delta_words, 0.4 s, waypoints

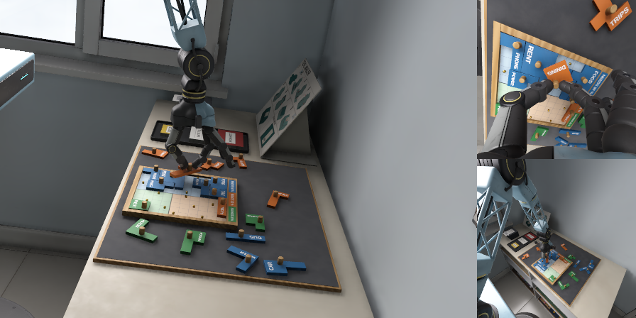R -37 616 1382, 7 100 1, 95 -7 32, 9, tips 0 -18 175, 30 106 170, 0 14 178, -30 106 170. Base. Camera 706, 6 39 92, 99 -15 0

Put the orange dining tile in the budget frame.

R right 45 near 65 ccw 28 close 9t500504499i500500500m500495498r500500500 B501500500
